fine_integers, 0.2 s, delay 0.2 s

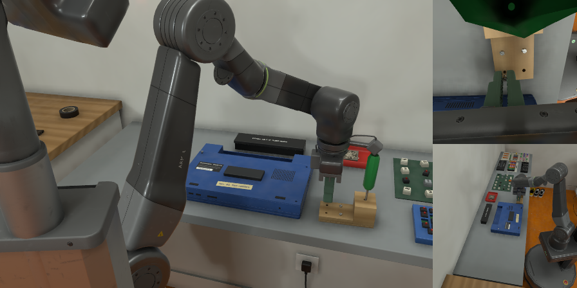R 303 -421 865, 0 0 -100, -96 28 0, 6. Base. Camera -486 -192 1438, 88 3 -47, 0 -100 -5
30334,-42060,86474,-18878,25096,9,588,0,0,0

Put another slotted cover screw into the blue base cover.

31855,-35974,90198,-18881,25096,29,645,1,-4,-3
